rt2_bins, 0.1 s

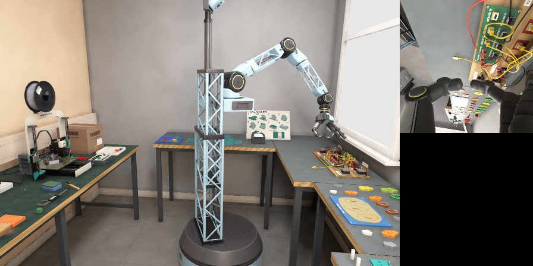R 691 -129 198, -18 -35 -92, 96 -27 -9, 15, tips 0 -20 158, 30 124 157, 0 18 160, -30 125 157. Base. Camera -506 -1774 635, 19 96 -21, 98 -19 0

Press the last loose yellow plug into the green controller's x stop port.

0 122 126 127 137 146 146 229 128 128 128 128 128 128 128 128 128 128 128 128 128 128 128
